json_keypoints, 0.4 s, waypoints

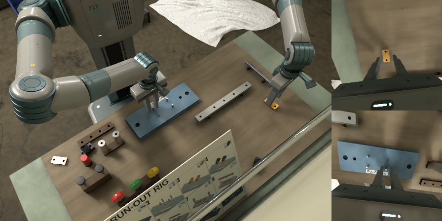R 432 8 59, 0 1 -100, 15 -99 -1, 23. L 626 456 59, 0 -1 -100, 24 -97 0, 46. Base. Camera 959 -162 977, -46 20 -87, 45 89 -4
{"right": {"points": [432.3, 7.0, 179.0, 428.8, 29.3, 59.2, 435.2, -12.8, 58.8]}, "left": {"points": [625.9, 456.6, 179.0, 633.7, 424.0, 59.2, 617.8, 487.9, 58.8]}, "base": [0.0, 0.0, 0.000]}

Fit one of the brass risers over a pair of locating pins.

{"right": {"points": [434.2, -42.9, 221.2, 433.7, -22.0, 101.1, 435.9, -64.5, 101.3]}, "left": {"points": [625.6, 456.0, 179.6, 633.4, 423.6, 59.7, 617.6, 487.5, 59.5]}, "base": [-0.1, 0.2, 0.001]}
